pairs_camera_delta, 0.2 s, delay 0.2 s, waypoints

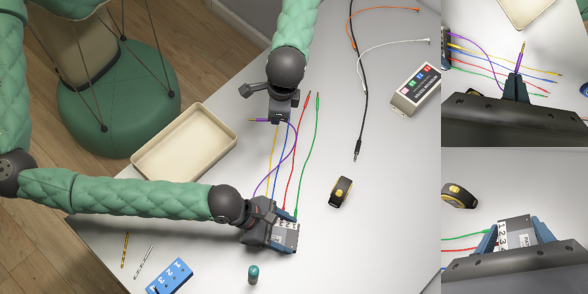R 167 215 1303, 77 42 48, -19 87 -45, 70. L 138 -72 1330, -1 48 88, 11 -87 48, 4. Camera 1289, -3 -46 -89

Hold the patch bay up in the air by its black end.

R: position x=+0 y=-10 z=-15 rotation rx=+0.2 ry=-0.7 rz=-0.1 grip=-10 | L: position x=+1 y=+13 z=-12 rotation rx=-2.2 ry=-9.3 rz=-14.6 grip=-3
